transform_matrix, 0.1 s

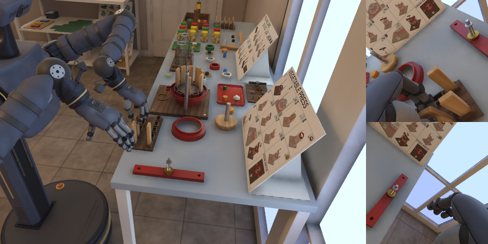R 478 -248 203, 0 0 -100, 100 0 0, 96, tips 15 -12 123, 21 106 124, 4 106 125, -13 107 122, -28 104 102. L 477 6 93, 0 0 -100, -100 1 0, 6, tips 15 -36 124, 24 -56 125, 7 -57 125, -9 -40 60, -21 -40 54. Base. Camera 730 -795 689, -8 81 -59, 99 13 4
right matrix: 0.001 1.000 -0.001 0.478 1.000 -0.001 0.000 -0.248 0.000 -0.001 -1.000 0.203; gripper: 0.096; thumb: 0.015 -0.012 0.123; index: 0.021 0.106 0.124; middle: 0.004 0.106 0.125; ring: -0.013 0.107 0.122; little: -0.028 0.104 0.102
left matrix: -0.007 -1.000 0.001 0.477 -1.000 0.007 0.001 0.006 -0.001 -0.001 -1.000 0.093; gripper: 0.006; thumb: 0.015 -0.036 0.124; index: 0.024 -0.056 0.125; middle: 0.007 -0.057 0.125; ring: -0.009 -0.040 0.060; little: -0.021 -0.040 0.054
base: 0.000 0.000 0.000

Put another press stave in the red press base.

left matrix: -0.006 -1.000 0.001 0.477 -1.000 0.006 0.001 0.006 -0.001 -0.001 -1.000 0.105; gripper: 0.000; thumb: 0.016 -0.047 0.121; index: 0.022 -0.049 0.123; middle: 0.006 -0.052 0.123; ring: -0.009 -0.040 0.058; little: -0.021 -0.041 0.053
base: 0.000 0.000 0.001
